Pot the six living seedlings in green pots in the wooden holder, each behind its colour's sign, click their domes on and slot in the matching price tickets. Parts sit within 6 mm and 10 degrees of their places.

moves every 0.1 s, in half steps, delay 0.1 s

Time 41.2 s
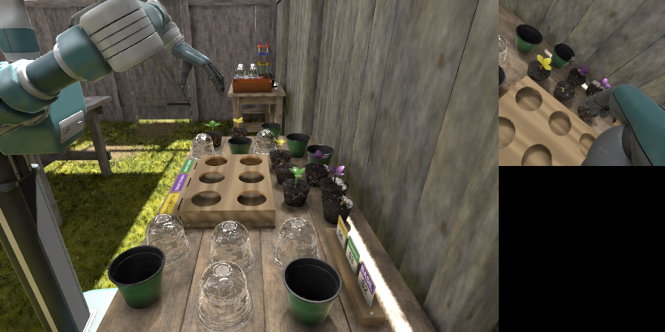C525 R464537462500600501600499509096t515488623i521606624m504606625r487607622l472604602e448498376

R498500502
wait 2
Re502496500
R496500502e504492500
Re504490500
Re506492500
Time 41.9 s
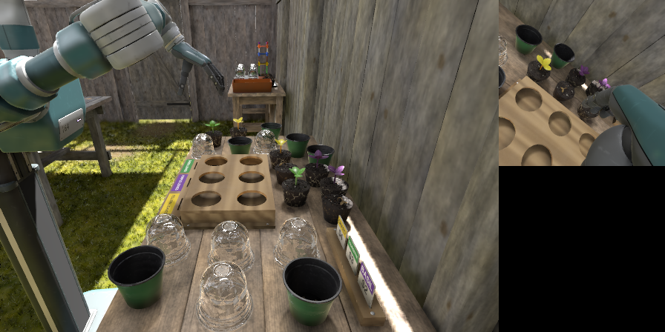C525 R464537462501600501600499509096t515488623i521606624m504606625r487607622l472604602e448497376

Re506490498
Re506486498
Re506484500
Re506482500
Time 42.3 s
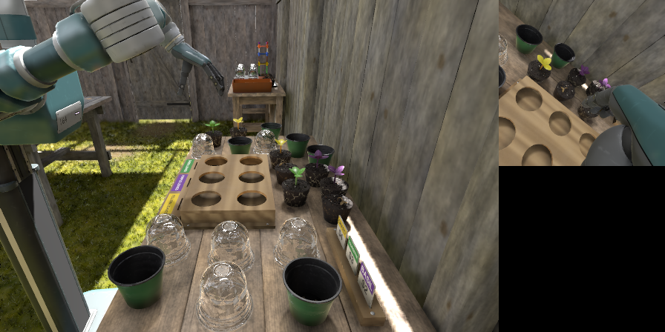C525 R464537462500600501600499509096t515488623i521606624m504606625r487607622l472604602e449495376

Re508482500
Re508480500
R498500502e508478500
Re506478500
